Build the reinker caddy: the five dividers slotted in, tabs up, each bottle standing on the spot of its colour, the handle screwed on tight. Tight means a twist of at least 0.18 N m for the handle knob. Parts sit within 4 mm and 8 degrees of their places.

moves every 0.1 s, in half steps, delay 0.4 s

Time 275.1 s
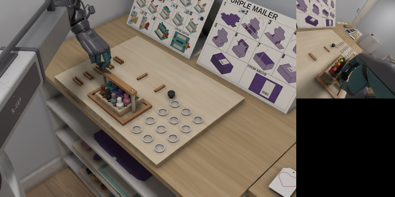C542 R450680496501600503570502429019t515530621i524564623m506563622r492529564l483531557e425629484

R503500499t503524491i498488497
Rt502518494i499491498m500492497r500500499
R503500499499496502500t501506498i499497499m500497499l501500500
R503498497499488502500t500500499i500501500m501500500r499500500l499500500
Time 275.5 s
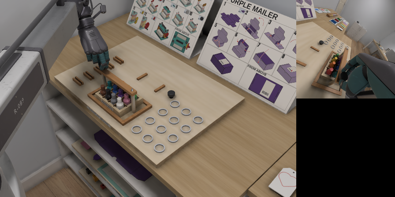C542 R450680496501600503550502413019t515530621i523564622m506563622r492529564l483531557e431629491

R503500499500474500500t500499500m500501500r499500500l500500501
R503500499500456500500i500501500r500500499l500500501
R503500499501428498500i500501500m500502500r501500500l501500500
R503500499501406498500t500498500i500503500m500503500
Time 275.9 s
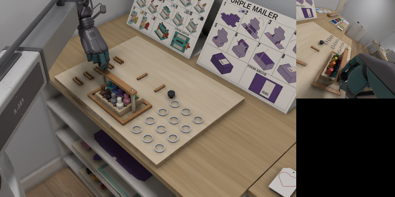C542 R450680496501600502551502414021t515528622i523565622m506564622r492529564l483531556e431629491

R503500499501394498500t499495499i500506500m500507500r500500503l500500502
R503498499501392498500t499495500r499501506l500500509
R503498499501390496500t500497500l500500506
R503500499501392496500t500500501l500501509
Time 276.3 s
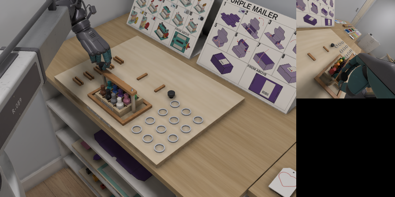C542 R451680496500600502580501440024t515527622i523566623m506566623r492529564l482531556e426629485

R501500498501394498500r500501503l500501505
R501498498503394499500t500501500r500501503l500501504
R503498497503392499500r500501503l500501502
R505498498503392499500r500501503l500501502
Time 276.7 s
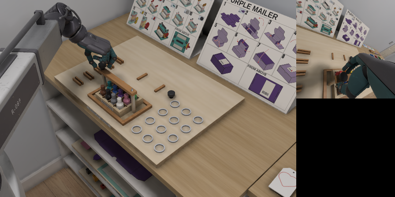C542 R451680496500600502599499515035t515522622i524572623m506572623r492530571l482531563e422629464

R504498500502392501500l500501502
R504498500502392501500r500500502l500501502
R504498500502392501500l501500503
R504498501502392501500
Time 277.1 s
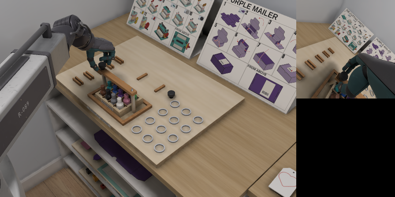C542 R450681495501600501561499580034t515523622i524572623m506572623r492531575l482532567e430629447

R504496501502392501500
R504496501502392501500
R504498501499392502500
R504498501499392502500
